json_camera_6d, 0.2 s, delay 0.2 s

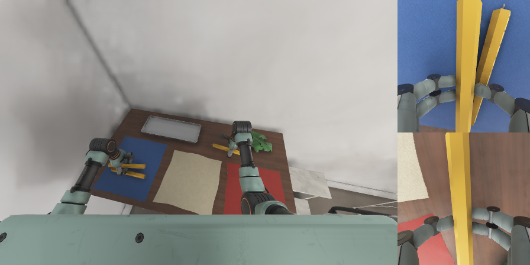R 185 110 798, -4 55 83, 35 -77 53, 20, tips 0 -21 129, 12 17 131, -12 16 130. L -399 189 748, 0 56 83, -7 82 -56, 21, tips 0 21 129, 12 -17 131, -12 -16 130. Base. Head 0 55. Camera 1558, 1 -56 -83
{"right": {"position": [0.185, 0.110, 0.798], "rotation": [-0.937, -0.311, 0.160, 0.348, -0.774, 0.529], "gripper": 0.020, "thumb": [0.000, -0.021, 0.129], "index": [0.012, 0.017, 0.131], "middle": [-0.012, 0.016, 0.130]}, "left": {"position": [-0.399, 0.189, 0.748], "rotation": [0.998, 0.056, -0.037, -0.067, 0.823, -0.564], "gripper": 0.021, "thumb": [0.000, 0.021, 0.129], "index": [0.012, -0.017, 0.131], "middle": [-0.012, -0.016, 0.130]}, "base": [0.000, 0.000, 0.000], "head": [0.001, 0.959]}

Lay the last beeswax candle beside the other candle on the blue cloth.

{"right": {"position": [0.185, 0.110, 0.798], "rotation": [-0.937, -0.312, 0.160, 0.348, -0.774, 0.529], "gripper": 0.005, "thumb": [0.000, -0.019, 0.128], "index": [0.012, 0.014, 0.130], "middle": [-0.012, 0.014, 0.130]}, "left": {"position": [-0.388, 0.194, 0.746], "rotation": [0.980, 0.168, -0.107, -0.199, 0.809, -0.553], "gripper": 0.006, "thumb": [0.000, 0.019, 0.128], "index": [0.012, -0.014, 0.130], "middle": [-0.012, -0.014, 0.130]}, "base": [0.000, 0.000, 0.000], "head": [0.002, 0.959]}
